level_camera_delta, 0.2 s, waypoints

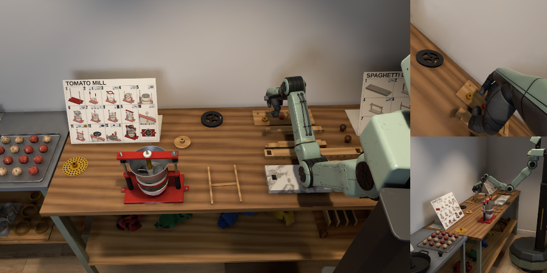R 288 1010 1146, -1 100 -1, -14 1 99, 19, tips 22 30 129, 23 83 130, 8 52 90, -13 48 80. Base. Camera 1948, -1 72 70, 100 2 0

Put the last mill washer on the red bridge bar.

R539517532501503499500t500500500i500500501m500500500r500500500
